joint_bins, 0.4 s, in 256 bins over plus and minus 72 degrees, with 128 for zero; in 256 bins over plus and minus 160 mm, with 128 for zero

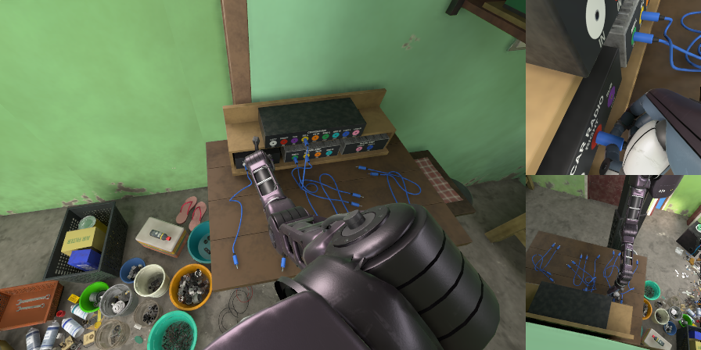R joints 24 9 22 55 -19 -55 124, 539 -396 37, 71 5 -70, -44 -75 -50, 0, tips 13 31 90, 15 49 92, 5 38 53, -9 36 47, -18 35 43. Torso joints 893. Base. Head -41 54. Camera 107 -50 744, 45 -38 -81, -65 -76 0

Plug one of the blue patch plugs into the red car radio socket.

131 129 128 123 127 129 129 0 129 128 127 128 128 128 128 128 128 128 128 128 128 128 128 128 128 128 128 128 128
